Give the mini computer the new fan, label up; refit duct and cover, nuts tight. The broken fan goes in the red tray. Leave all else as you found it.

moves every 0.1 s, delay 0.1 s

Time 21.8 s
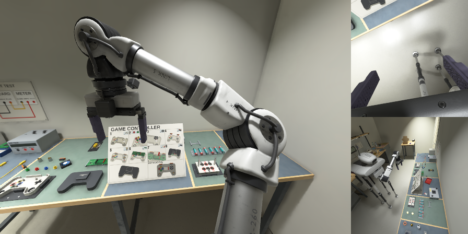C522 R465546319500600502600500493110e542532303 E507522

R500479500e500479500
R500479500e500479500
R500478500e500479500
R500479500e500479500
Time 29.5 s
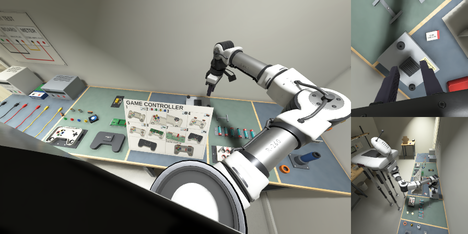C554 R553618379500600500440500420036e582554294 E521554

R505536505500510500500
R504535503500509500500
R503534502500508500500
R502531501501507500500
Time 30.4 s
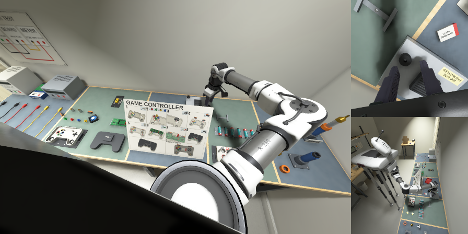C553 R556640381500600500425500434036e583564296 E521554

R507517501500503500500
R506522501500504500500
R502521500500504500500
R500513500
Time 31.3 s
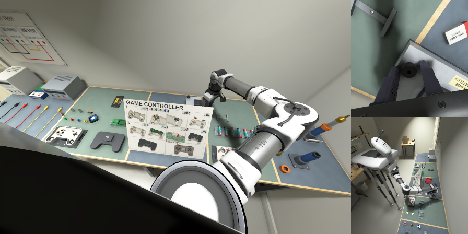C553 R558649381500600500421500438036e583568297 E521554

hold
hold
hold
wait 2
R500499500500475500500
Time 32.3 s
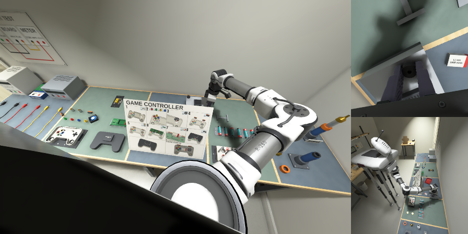C554 R558649381500600500488500401022e583570297 E521554

R500499500500438500500
R500499500501437500500
R500499500501437500500
R500499500501437500500
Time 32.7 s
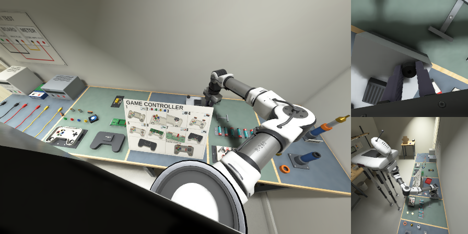C554 R558649381500600500570500429022e583571297 E521554

R500499500501438500500
R500499500501438500500
R500499500501437500500
R500499500500437500500
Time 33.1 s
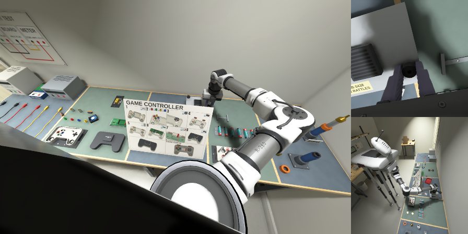C554 R558649381500600500600500499022e583572297 E521554

R500499500500437500500
R500499500500438500500
R500499500500438500500
R500499500500437500500
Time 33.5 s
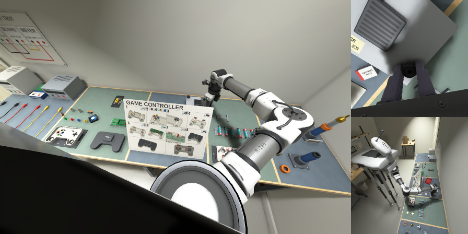C554 R558649381500600500563500577022e583573297 E521554

R500499500500437500500
R500499500500437500500
R500499500500438500500
R500499500500438500500
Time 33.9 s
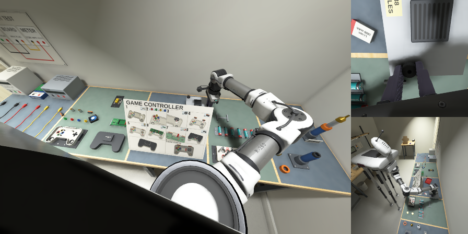C554 R558649381500600500478500598022e583573297 E521554

R500499500500437500500
R500499500500437500500
R500499500500442500510
R500499500500462500509
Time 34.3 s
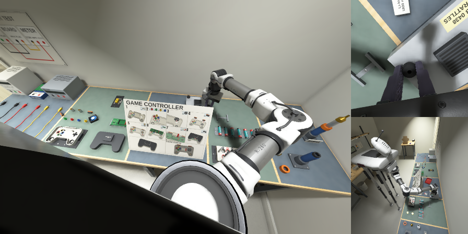C554 R558649381500600500411500545022e583574296 E521554

hold
hold
R500500500500504500500
R500500500500525500500
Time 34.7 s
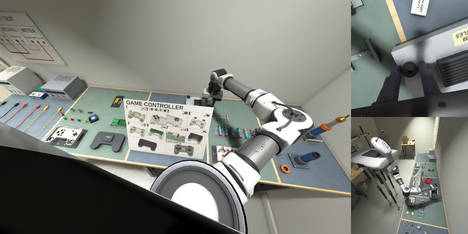C554 R558649381500600500403500524031e583574296 E521554

R500500500500548500500e501503499
R500501500500560500500
R500501500500562501500
R500500500500562500500
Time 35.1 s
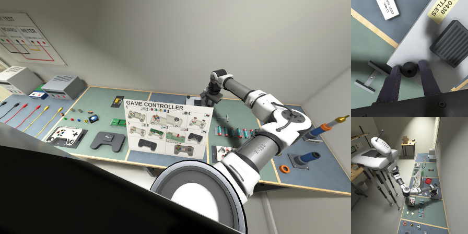C554 R558649381500600500438500579031e584575296 E521554

R500499500500562500500
R499500500500562500500
R500500500500562500500
R500500500500562500500
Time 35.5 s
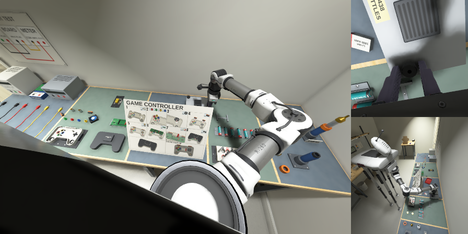C553 R558649381500600500522500597031e583574296 E521554

R500500500500563500500
R500500500500563500500
R500500500500562500500
R500500500500562500500
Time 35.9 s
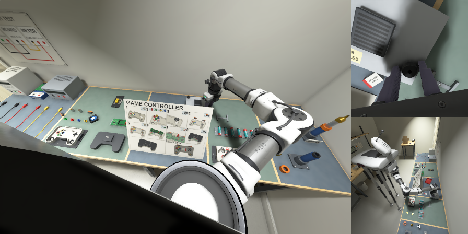C554 R558649381500600500594500533031e583573297 E521554

R500500500500562500500
R500500500500562500500
R500500500500562500500e500500500
R500500500500563500500
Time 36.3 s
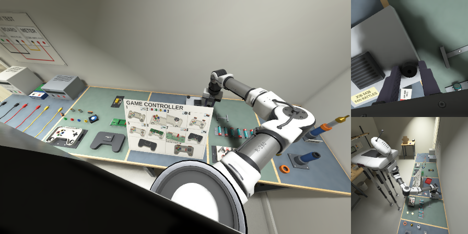C553 R558649381500600500585500447031e583571297 E521554

R500500500500563500500
R500500500500562500500
R500500500500562500500
R500500500500562500500
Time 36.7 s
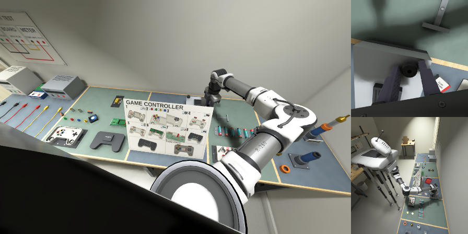C553 R558648381500600500523500403031e583570297 E521554

R500500500500558501482
R499500500500538501500
R500500500
hold
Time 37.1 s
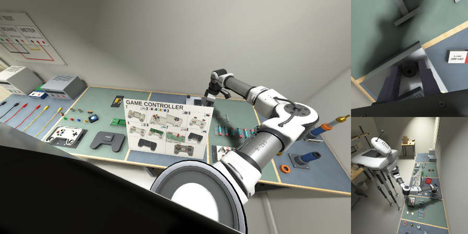C553 R558648381500600500458500409031e583569297 E521554

hold
hold
hold
hold
R500500500500475500500
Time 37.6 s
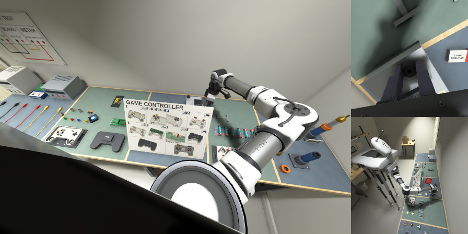C554 R558648381500600500458500409022e583569297 E521554

R500500500500451500500
R500500500500439499500
R500500500500438499500
R500500500500437500500
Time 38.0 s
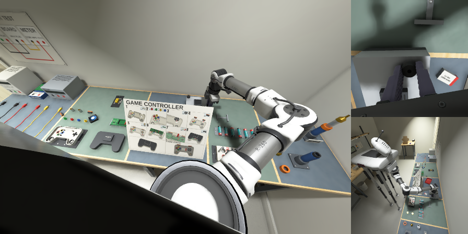C553 R558648381500600500523500403022e583570297 E521554

R500500500500438500500
R500500500500438500500
R500500500500438500500
R500500500500437500500
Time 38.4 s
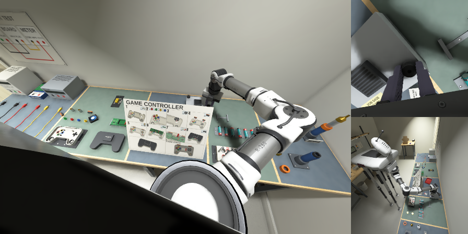C554 R558648381500600500590500457022e583571297 E521554

R500500500501437500500
R500500500501438500500
R500500500500438500500
R500500500500438500500
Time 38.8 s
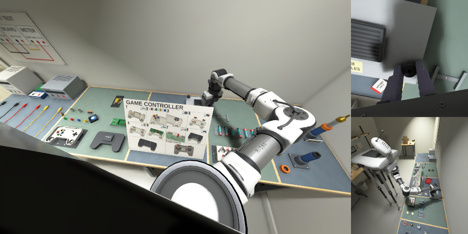C553 R558648381500600500590500543022e583572296 E521554

R500500500500437500500
R500500500500437500500
R499500500500438500500
R499500500500438500500
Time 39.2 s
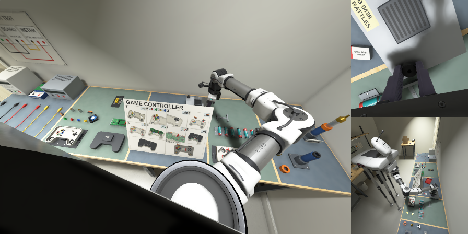C554 R558648381500600500522500597022e583573296 E521554

R499500500500438500500
R500500500500437500500
R500500500500437500500
R499500500500438500500
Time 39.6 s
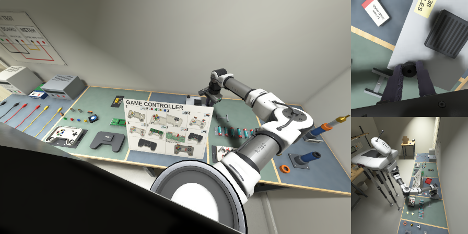C554 R558648381500600500430500571022e583573297 E521554

R499500500501442500510
R499500500501462500508
R500500500500485500500
hold
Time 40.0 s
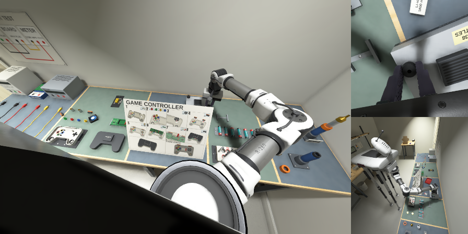C553 R558648381500600500403500523022e584574296 E521554

hold
hold
R500500500500504500500
R500500500500525500500
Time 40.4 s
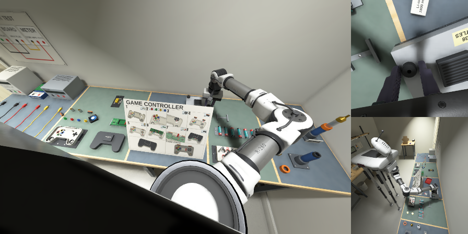C553 R558648381500600500403500525030e584574296 E521554

R500500500500548500500
R500500500500560500500e501502499
R500500500500562500500
R500500500500562500500
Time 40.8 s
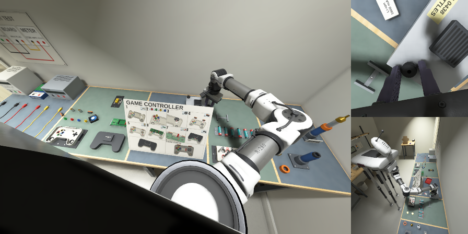C554 R558649381500600500438500579030e584574296 E521554

R500500500500562500500
R500499500500562500500
R500500500500562500500
R500500500500562500500
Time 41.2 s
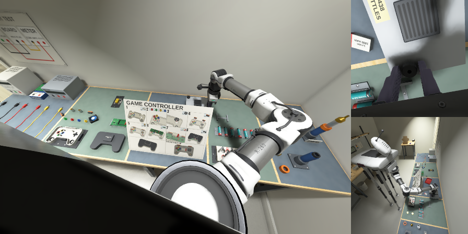C554 R558649381500600500522500597030e583574297 E521554

R500500500500563500500
R500500500500563500500
R500500500500562500500
R500500500500562500500
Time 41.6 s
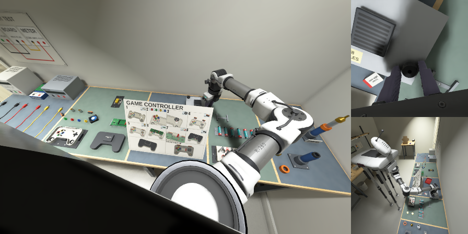C554 R558649381500600500594500533030e583573297 E521554

R500500500500562500500
R500500500500562500500
R500500500500562500500e501502498
R500500500500563500500
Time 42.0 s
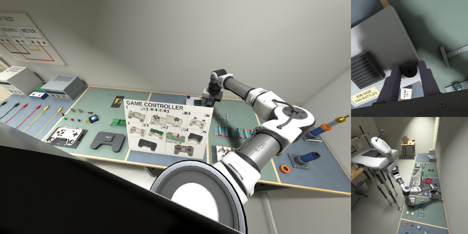C554 R558649381500600500590500457030e583572297 E521554

R500500500500563500500
R500500500500562500500
R500500500500562500500
R500500500500562500500
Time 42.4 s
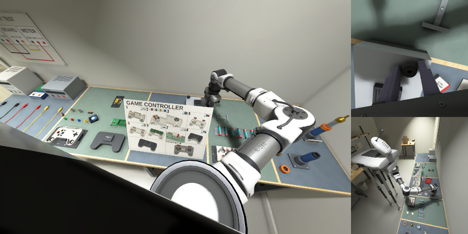C553 R558649381500600500512500401030e583571297 E521554

R500500500500558500482
R500500499500538500500
hold
R500500500
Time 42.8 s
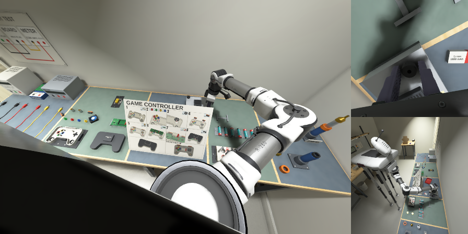C554 R558649381500600500458500409030e583570297 E521554

hold
hold
R499500500500496500500
R499500500500475500500
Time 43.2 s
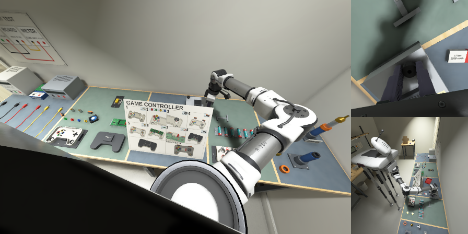C553 R558649381500600500458500409022e583570297 E521554

R499500500500452500500
R500500500500440500500
R500500500500438500500
R500500500500438500500
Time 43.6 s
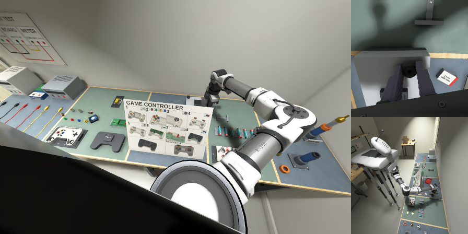C554 R558649381500600500523500403022e583571297 E521554

R499500500500438500500
R499500500500437500500
R499500500500437500500
R500500500500438500500
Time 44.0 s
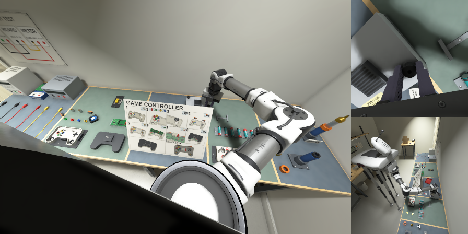C554 R558649381500600500590500457022e583572297 E521554

R500500500500438500500
R500500500500438500500
R500500500501438500500
R500500500501437500500
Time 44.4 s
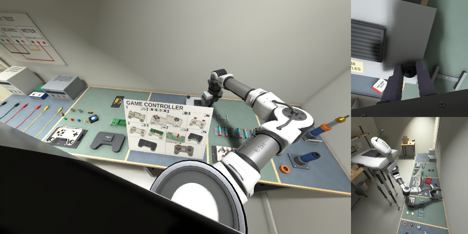C554 R558649381500600500590500543022e583573297 E521554

R500500500500437500500
R500500500500438500500
R500500500501438500500
R500500500501438500500
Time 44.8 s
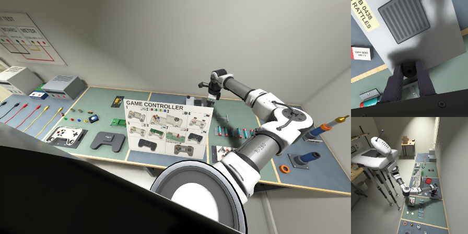C554 R558649381500600500512500599022e584573296 E521554

R500500500501438500500
R500500500501437500500
R500500500501437500500
R500500501501438500500
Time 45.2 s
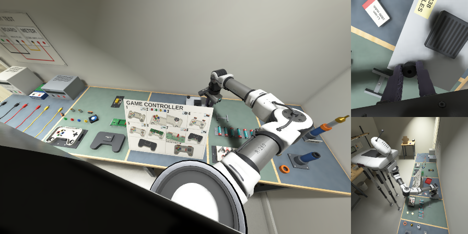C554 R558649381500600500438500578022e584574296 E521554

R500500501500442500510
R500500501500462500508
hold
hold
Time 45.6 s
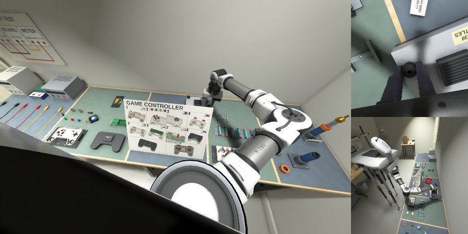C553 R558649381500600499403500523022e583574297 E521554

R500500501501500500500
R500500500
hold
hold
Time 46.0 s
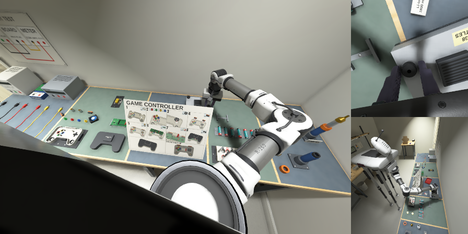C554 R558649381500600500403500523030e584574296 E521554

hold
R500500500500525500500e500504501
R500500500500550500500
R500500500500561500500
R500500500500562500500
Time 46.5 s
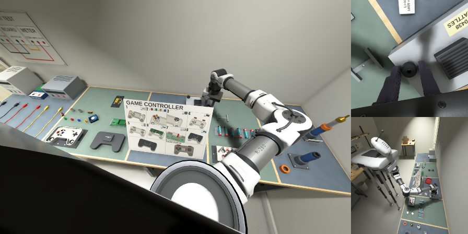C553 R558648381500600500416500554030e584575296 E521554

R500500500500563501500
R500500500500563501500
R500500500500562500500
R500500500500562500500
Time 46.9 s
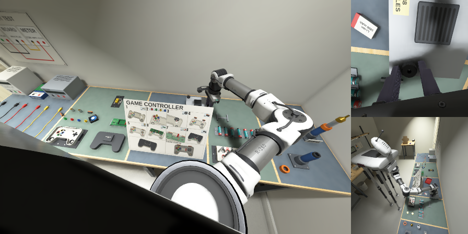C554 R558648381500600500501500600030e584573296 E521554

R500500500500562500500
R500500500500562500500
R500500500500562500500
R500500500500562500500
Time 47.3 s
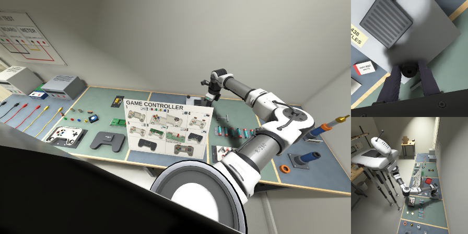C553 R558648381500600500571500571030e583573296 E521554

R500500500500563501500
R500500500500563501500
R500500500500562500500e500501500
R500500500499562500500
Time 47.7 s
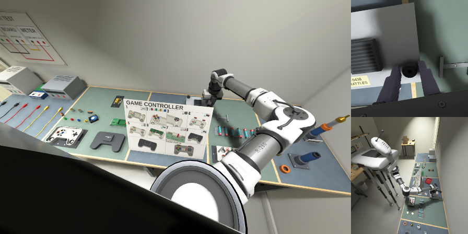C554 R558648381500600500599500489030e583572296 E521554

R500500500500562500500
R500500500500562500500
R500500500500562500500
R500500500500558500482
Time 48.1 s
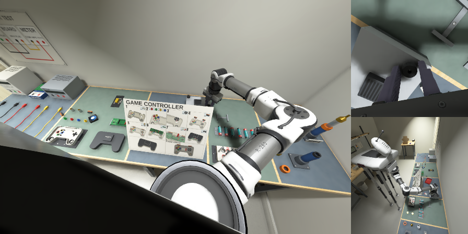C554 R558648381500600500554500416030e583571297 E521554

R500500500500538500500
hold
hold
R500500500500500500500
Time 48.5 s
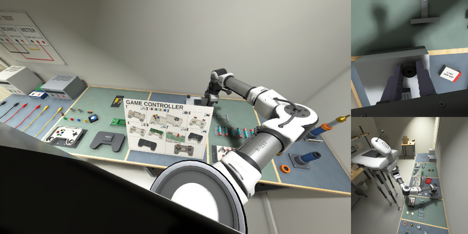C553 R558648381500600500501500400023e583569297 E521554

hold
R500500500500496500500
R500500500500475500500
R500500500500452500500
R500500500500440500500
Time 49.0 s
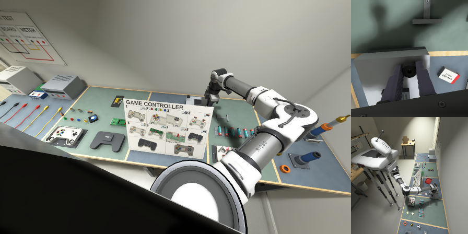C554 R558648381500600500514500401022e583570297 E521554

R500500500500438500500
R500500500500438500500
R500500500500438500500
R500500500500438500500
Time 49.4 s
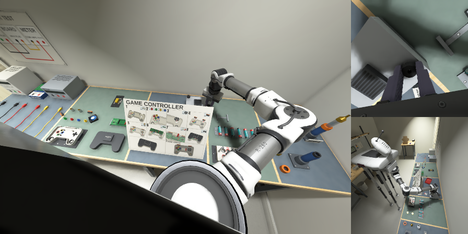C554 R558648381500600500590500457022e583571297 E521554

R500500500500438500500
R500500500500438500500
R500500500500437500500
R500500500501437500500
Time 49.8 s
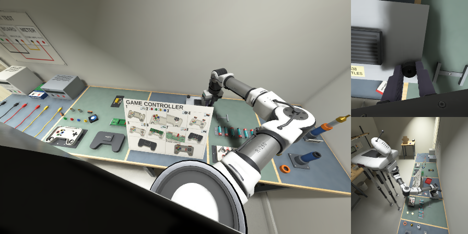C554 R558648381500600500590500543022e583572297 E521554

R500500500501438500500
R500500500500438500500
R500500500500438500500
R500500500501437500500
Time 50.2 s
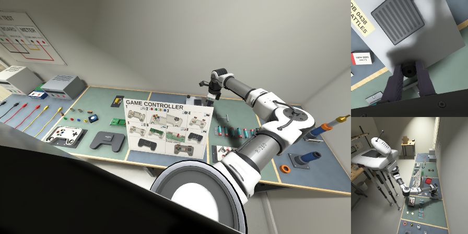C554 R558648381500600500533500594022e583573296 E521554

R500500500501437500500
R500500500501438500500
R500500500500438500500
R500500500500438500500
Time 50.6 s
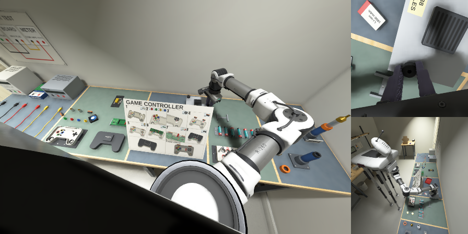C554 R558648381500600500447500585022e584573296 E521554

R500499500501442500500
R500498500501462500500
R500497500
R500497500
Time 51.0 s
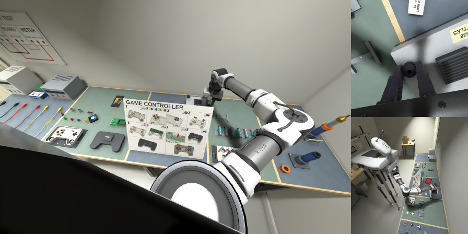C554 R558647381500600500403500525022e584574296 E521554

hold
R500500500
hold
hold
Re499491501
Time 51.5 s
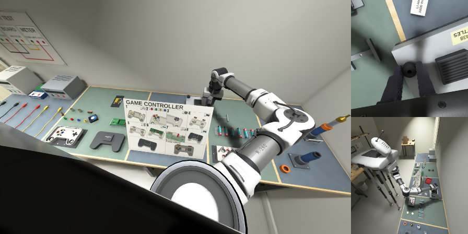C554 R558647381500600500403500524022e584573296 E521554

Re497482504
Re495474505
Re495477504
hold
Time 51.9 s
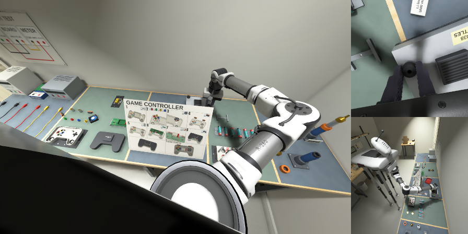C553 R558647381500600500403500524022e582565297 E521554

hold
hold
R498491500499504500500
R493482500499509500500
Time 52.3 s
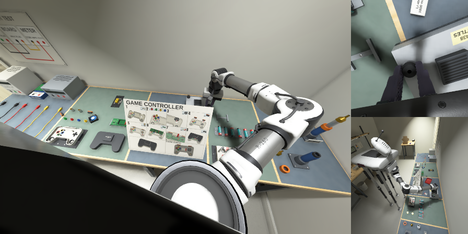C554 R558647381500600500403500524022e582564297 E521554

R477481502500517500500
R461488504500524500500
R451494506500528500500
R447498506500529500500
